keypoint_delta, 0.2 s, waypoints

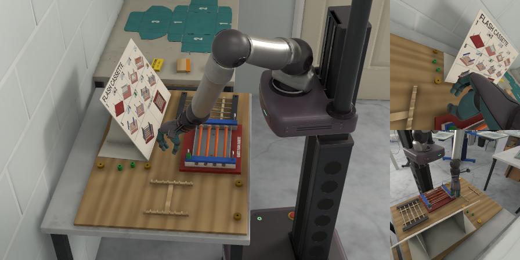R -106 1242 1427, -1 100 2, -79 -2 61, 24, tips 15 27 124, 24 66 125, 6 66 126, -10 41 66, -21 39 59. Base. Camera 1345, -1 63 78, 100 1 0

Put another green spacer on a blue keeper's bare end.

R471504442497499489501499507t500500500i500501500m500500500r500500500l500500500 B500500500
